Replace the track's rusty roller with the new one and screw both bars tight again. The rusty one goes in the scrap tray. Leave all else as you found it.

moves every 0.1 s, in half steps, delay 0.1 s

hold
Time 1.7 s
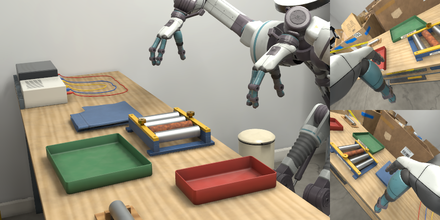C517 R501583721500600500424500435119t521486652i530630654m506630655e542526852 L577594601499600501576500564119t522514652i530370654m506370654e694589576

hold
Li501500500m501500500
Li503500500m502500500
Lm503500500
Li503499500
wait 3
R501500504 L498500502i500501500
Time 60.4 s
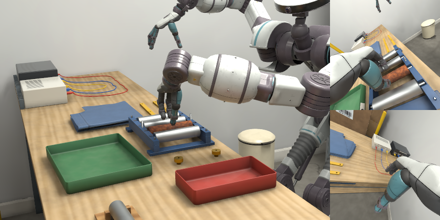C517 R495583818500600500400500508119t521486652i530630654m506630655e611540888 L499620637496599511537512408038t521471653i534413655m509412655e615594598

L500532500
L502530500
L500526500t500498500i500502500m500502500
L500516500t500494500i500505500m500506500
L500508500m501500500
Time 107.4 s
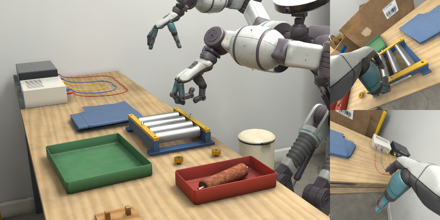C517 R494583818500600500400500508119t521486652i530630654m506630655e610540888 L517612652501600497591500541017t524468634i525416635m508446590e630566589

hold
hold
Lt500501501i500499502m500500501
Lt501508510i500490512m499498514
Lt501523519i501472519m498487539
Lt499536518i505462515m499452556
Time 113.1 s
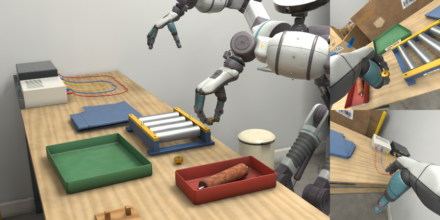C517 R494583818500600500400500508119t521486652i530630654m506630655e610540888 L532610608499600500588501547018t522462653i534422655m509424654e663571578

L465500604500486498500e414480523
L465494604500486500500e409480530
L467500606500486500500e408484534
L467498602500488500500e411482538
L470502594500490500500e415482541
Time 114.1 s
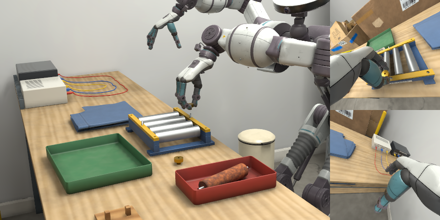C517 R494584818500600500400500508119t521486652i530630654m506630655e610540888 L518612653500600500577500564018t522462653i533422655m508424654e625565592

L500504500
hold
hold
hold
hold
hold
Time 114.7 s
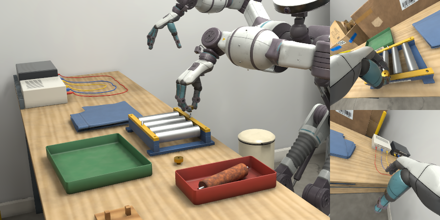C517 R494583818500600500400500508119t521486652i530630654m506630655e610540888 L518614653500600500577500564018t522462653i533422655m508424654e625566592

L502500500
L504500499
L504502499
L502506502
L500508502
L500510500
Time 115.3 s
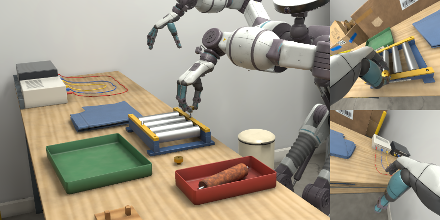C517 R494583818500600500400500508119t521486652i530630654m506630655e610540888 L518615653500600500577500564018t522462653i533422655m508424654e625567591

L500512500
L500512500t502468488i498519493
L500512500
L500512500
L502510500
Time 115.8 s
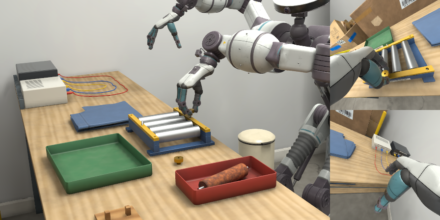C517 R494583818500600500400500508119t521486652i530630654m506630655e610540888 L518618653500600500577500564018t521462653i534422655m508424654e625569591

hold
L500502500
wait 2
Lt502479493i498512496m500509496
L502500500t500495499i500503499m500502499
Lt500501500i500499500m500499500
L500500498
L502500488t500501500e508494497
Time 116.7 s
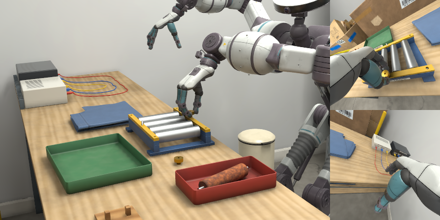C517 R494584818500600500400500508119t521486652i530630654m506630655e610540888 L518619653500600500577500564021t521463653i535421655m509423654e625569591

L507498477i500499500m500499500e519492491
L522498472t500502500i500497500m500497500
L532498483t500502499
L519502521m500497500
L494500555t500501500m500498500
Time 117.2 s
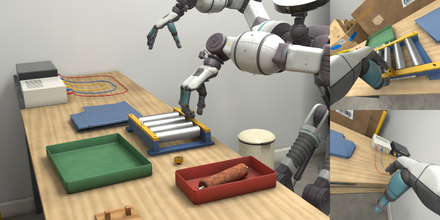C517 R494583818500600500400500508119t521486652i530630654m506630655e610540888 L522618648500600500577500564026t521466653i534418655m509420654e631569588

L459500561e437492536
L442502547t500499501i499510498m500499500e437492538
L462500502500502500500i499508498
L499502456i499502500m501505499
L539500439
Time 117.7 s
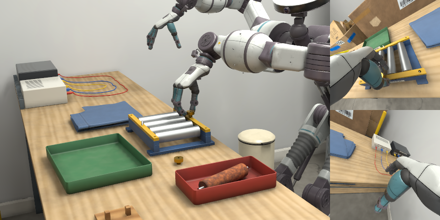C517 R493584818500600500400500508119t521486652i530630654m506630655e610540888 L515618657500600499577500564028t521467653i534418654m509417655e621568594

L559500461i500499500m500501500e562500466
L536500509t498496499i500499500m500499500
L498500555t500499499
L459500563
L440502547i500510498e439496536
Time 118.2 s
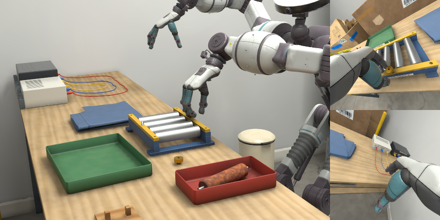C517 R494583817500600500400500508119t521486652i530630654m506630655e610541888 L523618652499600500576501564032t521466653i533409656m509418654e628568590

L464502499i500509498e481498511
L499500454i500502500m500505499e528500484
L540500441i500499501
L557500461t498498500
L536502509i500499500m500499500
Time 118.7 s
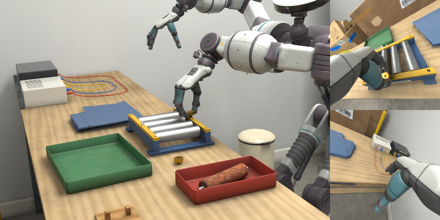C517 R494584818500600500400500508119t521486652i530630654m506630655e610540888 L518618651500600500577500564031t523470653i534419655m509418654e626568591

L498500555m500499500
L459500563e437492536
L440502547i500510498e437490538
L462500500i499509498
L499500454i500502500m500505499
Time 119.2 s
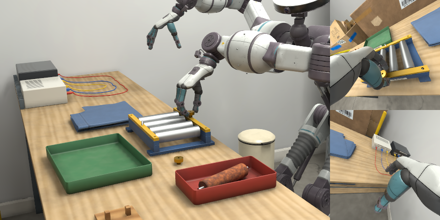C517 R493584818500600500400500508119t521486652i530630654m506630655e609540888 L516619657500600500577500564030t521466653i534417655m509414655e621568594

L540500441i500499500m500502500
L559500463m500501500
L536502509i500499500e519494491
L496500555e466486519
L457500563
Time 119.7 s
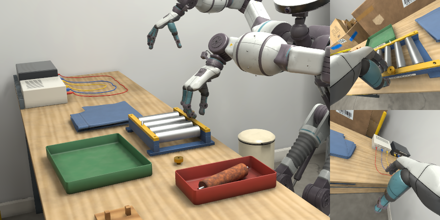C517 R494583817500600500400500508119t521486652i530630654m506630655e610540888 L524619649499600500577501564028t521467653i534417654m509418654e630569589

L441502549i500509499
L464502499i499508499m501503499
L499502454i500502500m501505499
L538500442i500499500m500501500e558502467
L557500463e556496471
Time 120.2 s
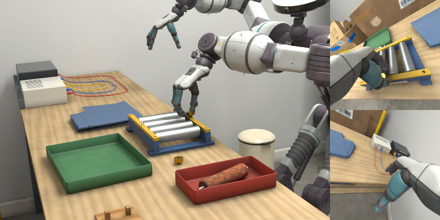C517 R493584819500600500400500508119t521486652i530630654m506630655e610541888 L515619653500600499577500564029t523468654i533419655m509418654e623569592

L536500511i500499500e519494491
L498500555e466492519
L457500563
L440502547i500510498
L464502499i500509498
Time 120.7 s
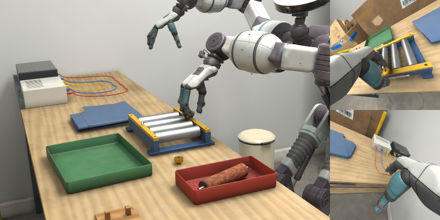C517 R494583817500600500400500508119t521486652i530630654m506630655e609540888 L520619655499600499576501565032t521466653i534412656m508415655e625568592

L499502454i500502500m500505498
L538498442i500499500m500501499e558500467
L557500463
L536500511i500499500
L498500555
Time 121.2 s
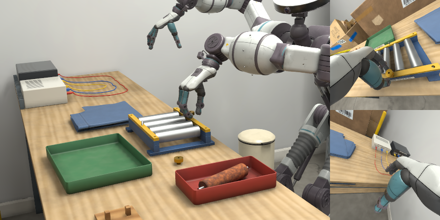C517 R494583818500600500400500508119t521486652i530630654m506630655e610541888 L522619649499600500577501564028t522467653i534418654m509418654e630569589

L457500563e437490536
L440504547i500510499
L462502502i499508499m501503500
L499502456i500502500m501505499
L537498440i500499500m500501500
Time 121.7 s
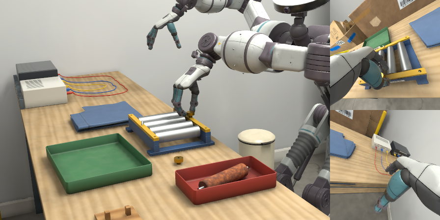C517 R493584818500600500400500508119t521486652i530630654m506630655e610540888 L515619657500600499577500564028t521466653i534419655m509417654e621568594

L557500459e558502469
L533500503e519494491
L494500541e474494514
L473500534e465494520
L472502514i500505499
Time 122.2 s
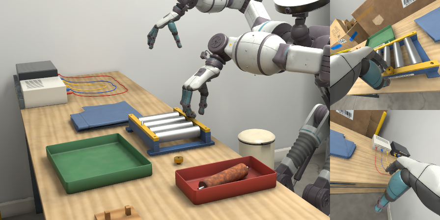C517 R494583817500600500400500508119t521486652i530630654m506630655e610541888 L522619651499600500577501564030t521466653i534413655m509418654e628569589

L484500500i500506499
hold
L500500498i500501500
Li500499500
hold
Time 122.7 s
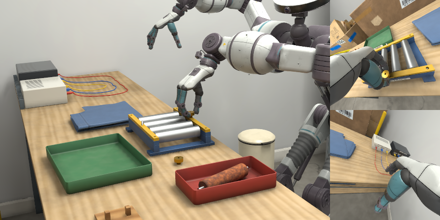C517 R494583818500600500400500508119t521486652i530630654m506630655e610540888 L518619653500600500577500564027t521466653i534419654m509418654e625568591

hold
L502500488
L509500476
L522500474
L532500483
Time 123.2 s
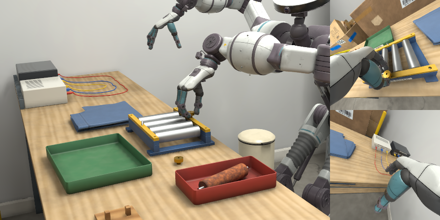C517 R494584818500600500400500508119t521486652i530630654m506630655e610540888 L519619651500600500577500564028t521467653i534418654m509418654e627569590

L519500519
L494500555e461488522
L459500561
L442502547i500510498
L464502499i499508499
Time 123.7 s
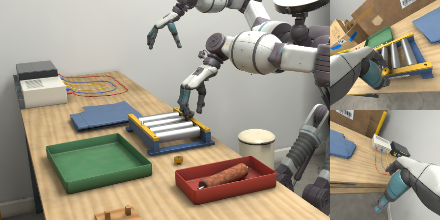C517 R494583817500600500400500508119t521486652i530630654m506630655e609541888 L520619655499600499576501565032t521466653i534412655m508415655e624568592

L499502454i500502500m500505499
L539498439i500499500m500501499e560498467
L559500461m501500500
L538500508i500499500m500499500
L498502555
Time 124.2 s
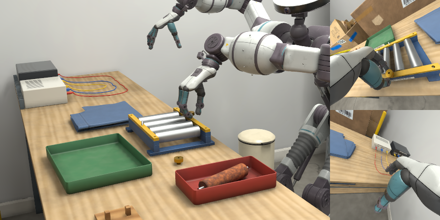C517 R494583818500600500400500508119t521486652i530630654m506630655e610541888 L522619649499600500577501564029t522467653i534418654m509418654e630569589

L457500563
L440502547i500510499e439494536
L464502499i499508499m501504499
L501500453i500502500m501505499
L540500441i500499500m500502500
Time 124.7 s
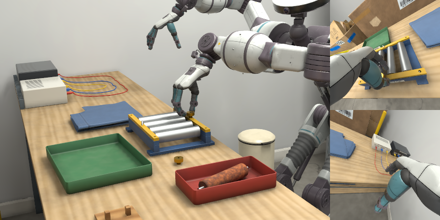C517 R493584818500600500400500508119t521486652i530630654m506630655e610541888 L515619658500600500577500564029t521466653i534418655m509415655e621568594

L557500461m500500501e558502469
L536500509m500499500e519494491
L498500555e466492519
L459502565e437492536
L441502549i500509498
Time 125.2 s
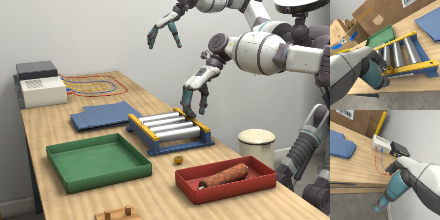C517 R494583817500600500400500508119t521486652i530630654m506630655e610540888 L523619652499600500576501564032t521466653i533409656m509418654e628568590

L460500502i500509498
L497500456i500502500m500505499
L538498442
L559500461t497499500i500498501m500501500e558502469
L532502499t495496499i500499500e523494489
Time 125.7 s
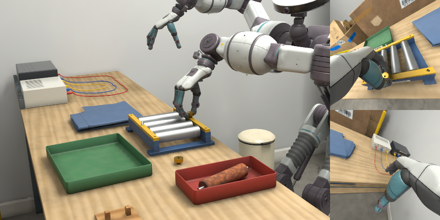C517 R494584819500600500400500508119t521486652i530630654m506630655e610540888 L518619651500600500577500564031t525470654i534419654m509418654e626569591

L495500537t499499500e476492514
L471500535
L470500517t501499500i500503499m500501500
L484498502t501495500i500503499m500505500
hold
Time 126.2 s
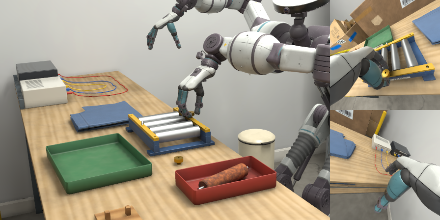C517 R493584818500600500400500508119t521486652i530630654m506630655e610541888 L519619653500600500577500564028t521466653i534416655m509418654e626569591

Lt501500500m500505500
L498500500t500493498i499503500m500503499
Lt501479493i499510498m499509496
Lt502471490i498513496m499511494
L500500500500502500500t503469489i499512496m499513494
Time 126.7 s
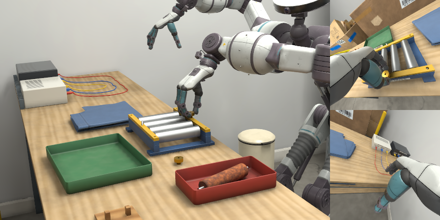C517 R494584818500600500400500508119t521486652i530630654m506630655e610541888 L518619653500600500577500564022t522464653i533420654m509422654e625569591

L498498498500516500500t503467487i498512496m499515493
L498498498500530500500t503464485i498514495m499516492
L498498498500536500500m499516493
L498498498500538500500e532506483
L496498501500538500500
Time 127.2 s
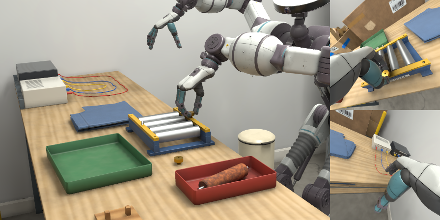C517 R494583818500600500400500508119t521486652i530630654m506630655e610541888 L519619653500600499587500549019t524461652i533421653m509423653e629570589

L496498501502538502500
L496498501502540502500
L498498502502540500500
L496498503500540500500t498465486m500513494e519508491
L497498505500540500500
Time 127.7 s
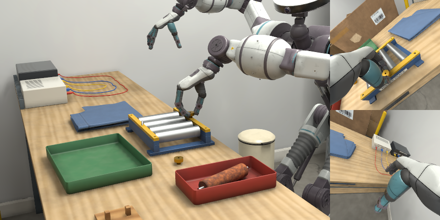C517 R494583818500600500400500508119t521486652i530630654m506630655e610540888 L519619652500600500599500517017t525460652i533419654m508426653e636574585

L497498505500540500500
L497498507502538500500
L499498506502528502500
L499498506502520502500e502502500
L499498508500516500500
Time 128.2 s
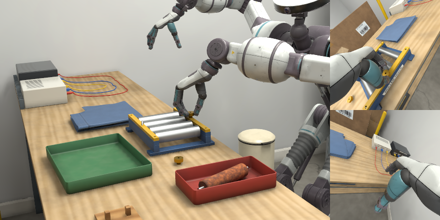C517 R494583818500600500400500508119t521486652i530630654m506630655e610541888 L518619652500600500599500486017t524460652i533419653m509426653e640577584

L499498508500516500500
L499498508500516500500t498467486i499518495
L499498508500514500500
L499498508502514500500
L499500508502516500500
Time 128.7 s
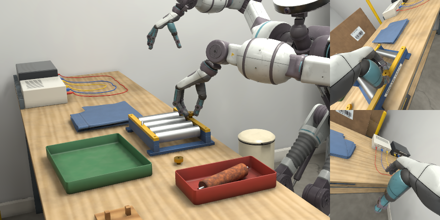C517 R494583818500600500400500508119t521486652i530630654m506630655e610541888 L518619652499600499597501474017t524460652i533419654m509426653e640577583

L499498508500516500500
L500498502500494500500
Lt497467486m499510495
hold
hold
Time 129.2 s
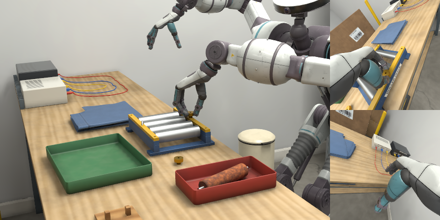C517 R494583818500600500400500508119t521486652i530630654m506630655e610541888 L518619652499600500596501473017t523460652i534419654m509426653e640578583

hold
Lt498483494i499509497m500506497
Lt501500500i500501500m501500500
Lt500501500i500499500m500499500
L500494502
L500474502t499500500i500499500m500499500
L499456494i500499500m500499500
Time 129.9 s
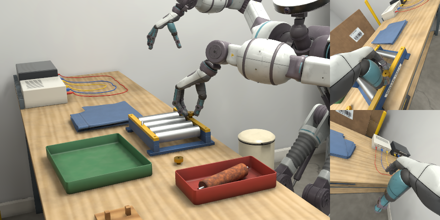C517 R494583818500600500400500508119t521486652i530630654m506630655e610541888 L518619652499600500596501472021t523463653i534417654m508424653e640578583

L493454465498490500500t500504500i500495500m500495500
L488468433500478500500t499508500i500493500m500490500e517476495
L482482408500468500500t499508500m501491501e519478495
L480494392500464500500i499498500m501494501e517486495
L479500388500462500500i499501500
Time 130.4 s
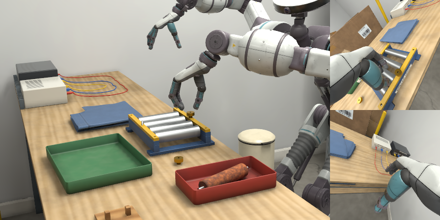C517 R494583818500600500400500508119t521486652i530630654m506630655e610541888 L516609640499600500599501486035t522469653i534411654m508416653e643573583

L479502390498462500500i500502500m500498500
L477502390498462500500i500502500
L477500388498462500500m500499500e502494500
L479502388498462500500e496486503
L480504392498462500500
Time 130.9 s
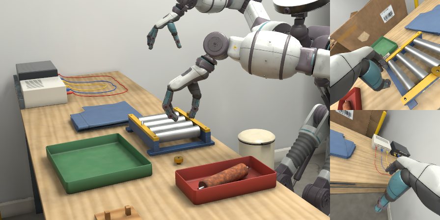C517 R494583818500600500400500508119t521486652i530630654m506630655e610541888 L510609610500600501598500520037t522471653i534413654m509413654e645572582

L481508402498462500500
L483526418498466500500
L487552441496478501500
L493578465e498526498
L498576484e502526498
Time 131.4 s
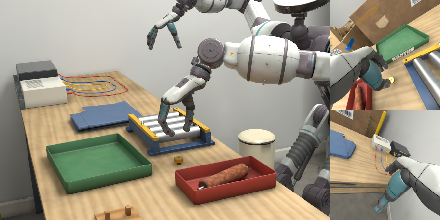C517 R494584818500600500400500508119t521486652i530630654m506630655e610540888 L505615587500600501587499549037t522471653i534413654m509413654e643573583

L499552496
L500528502
hold
hold
hold
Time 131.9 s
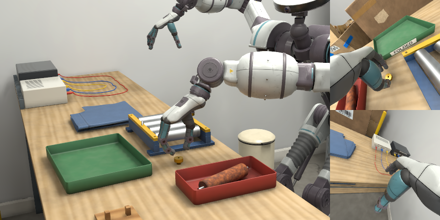C517 R494584818500600500400500508119t521486652i530630654m506630655e610540888 L505627584500600500587500549037t522471653i534413654m509413654e643578582

hold
L501518496t500498500i500502500m500503500
L501534494502498500500t500497500i500504500m500504500
L501544496m500504500
L500536498t500497500i500504500m500504500
L500522500i500504500m500504500
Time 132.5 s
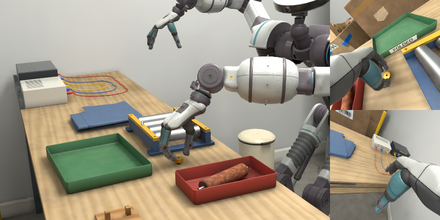C517 R494583818500600500400500508119t521486652i530630654m506630655e610540888 L505632584500600500587500550032t522468653i534416654m509416654e643581582

Lt500498500i500504500m500504500
Lt500498500i500504500m500504500
Lt500497500i500504500m500504500
Li500504500m500504500
Lt499502500i500505500m500505500
